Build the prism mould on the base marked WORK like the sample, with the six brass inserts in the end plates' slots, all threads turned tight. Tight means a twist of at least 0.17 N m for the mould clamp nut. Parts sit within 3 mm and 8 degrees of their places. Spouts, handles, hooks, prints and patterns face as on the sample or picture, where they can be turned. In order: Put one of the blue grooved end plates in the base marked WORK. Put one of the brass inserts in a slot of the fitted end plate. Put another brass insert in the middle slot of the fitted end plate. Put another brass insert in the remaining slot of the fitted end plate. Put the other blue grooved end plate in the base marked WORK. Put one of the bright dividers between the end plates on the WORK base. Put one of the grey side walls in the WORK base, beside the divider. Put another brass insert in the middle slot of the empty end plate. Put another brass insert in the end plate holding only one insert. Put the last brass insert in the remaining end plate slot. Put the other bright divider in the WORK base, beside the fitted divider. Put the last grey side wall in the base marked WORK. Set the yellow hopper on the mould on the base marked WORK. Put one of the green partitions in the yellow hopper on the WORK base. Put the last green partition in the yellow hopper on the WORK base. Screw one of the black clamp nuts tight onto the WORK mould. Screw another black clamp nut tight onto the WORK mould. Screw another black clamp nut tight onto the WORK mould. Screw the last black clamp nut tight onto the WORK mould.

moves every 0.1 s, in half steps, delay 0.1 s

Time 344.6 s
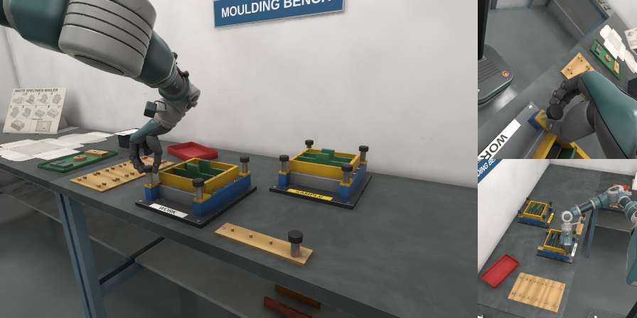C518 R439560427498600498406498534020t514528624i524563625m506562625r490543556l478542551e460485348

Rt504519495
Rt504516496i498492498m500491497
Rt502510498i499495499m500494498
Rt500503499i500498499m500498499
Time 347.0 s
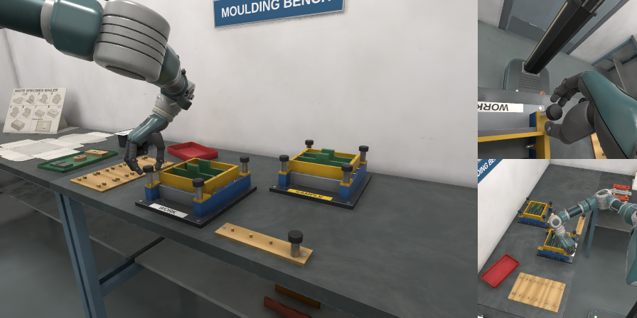C518 R440559427500600498415499447032t515523624i524570625m506571625r490541565l478540559e460487367

R497498499497490499500
hold
R496500499500500500500
hold
R499500503t500502500i500499500m500498500
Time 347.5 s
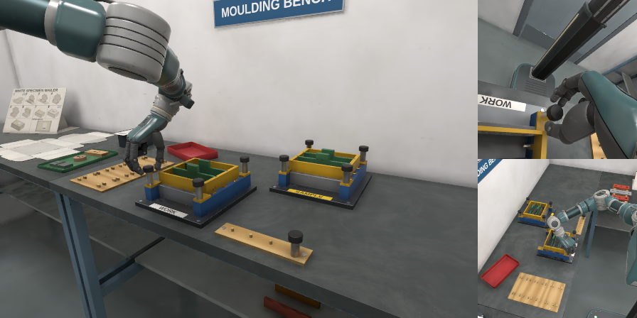C518 R440559427500600497420498440032t515523624i524570625m506571625r490540566l479539560e460487370

R507502508502498499500t500505499i499498500m500497499l500500499
R514504519t500502500m500498500l500501500
R500502540t501506499i499498500m500497499r500500499l500500499
R479502555t501511497i499492498m500491497r500500497l500500498
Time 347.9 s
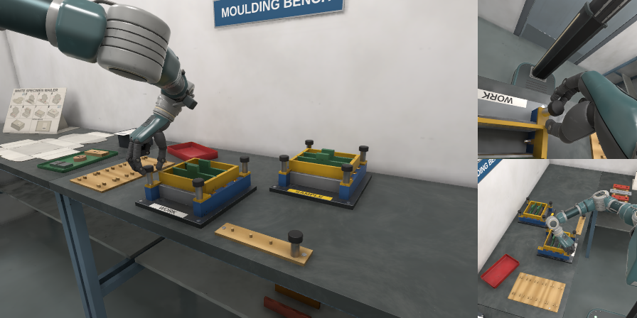C518 R441559429500600498421498439032t515526624i524574626m506572626r490540566l479539559e460488372

R458502521501500497500t502518495i498483497m500488496l501500497e497502516
R453502464t501513496m500493498r500500497e508494466
R489500419t499489503i501503501m500505502r500500502l500500502e515486426
R538498413i501507502r500500502l500500502e513482422
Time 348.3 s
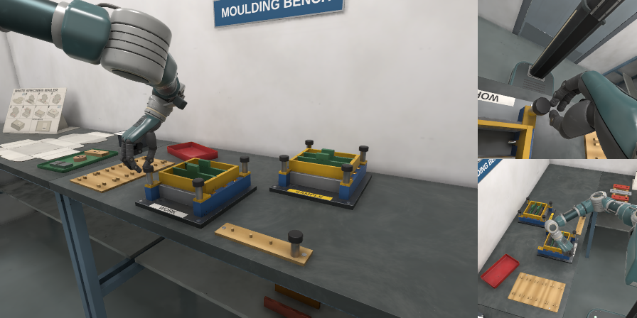C518 R434560429501600498421499439003t516542620i523560623m506560622r490540563l479539557e459489374

R574500456t504484504e508486464
R590504501t516490504r500500501l500500501e501494510
R541504529t522500503
R473500548t506502500
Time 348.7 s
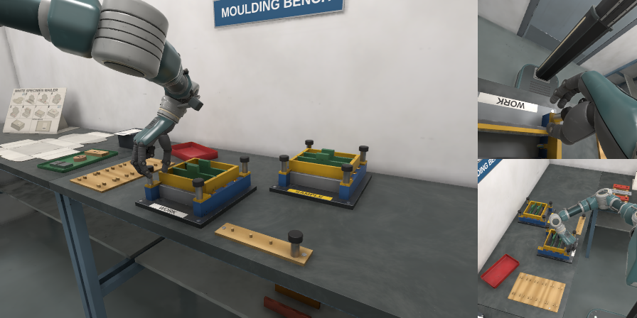C518 R447560424500600498421499439030t513522624i524568626m506568625r490540565l479539559e460486367

R446496563t501503500
R444494574m498497500
R447494531m498490497
R451496471i497489498
